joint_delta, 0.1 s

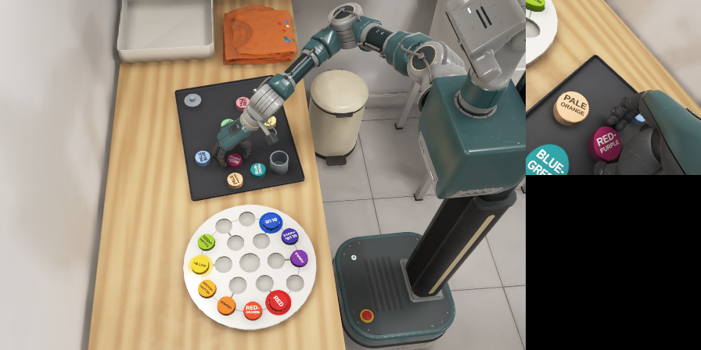R joints 44 63 -64 107 43 -50 40, 535 -234 28, 0 0 -100, 98 20 0, 49, tips 15 15 124, 24 79 125, 6 78 125, -10 40 66, -22 39 59. Torso joints 664. Base. Camera 532 599 1232, -5 -54 -84, -99 11 -1

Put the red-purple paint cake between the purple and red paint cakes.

R500499500498500501499494t500504500i500496500m500496500r500500500l501500499
